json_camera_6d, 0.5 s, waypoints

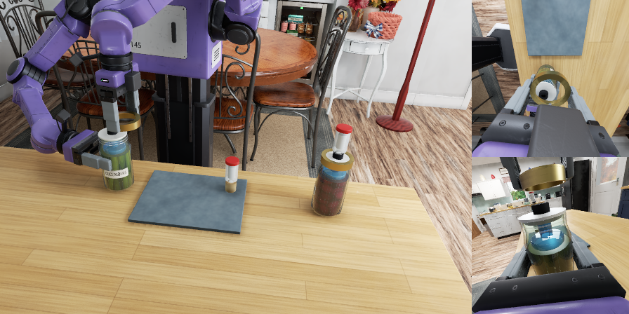R -300 -2 919, 94 25 -22, -32 48 -82, 75. L -259 -88 843, -5 85 52, -29 48 -83, 73. Base. Camera 579, 5 -85 -52
{"right": {"position": [-0.300, -0.002, 0.919], "rotation": [0.100, -0.841, -0.532, -0.320, 0.480, -0.817], "gripper": 0.075}, "left": {"position": [-0.259, -0.088, 0.843], "rotation": [0.956, 0.192, -0.222, -0.289, 0.484, -0.826], "gripper": 0.073}, "base": [0.000, 0.000, 0.000]}

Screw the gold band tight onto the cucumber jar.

{"right": {"position": [-0.299, -0.002, 0.920], "rotation": [0.104, -0.841, -0.531, -0.319, 0.477, -0.819], "gripper": 0.056}, "left": {"position": [-0.297, -0.086, 0.869], "rotation": [0.955, 0.196, -0.221, -0.290, 0.485, -0.825], "gripper": 0.062}, "base": [0.000, 0.000, 0.000]}
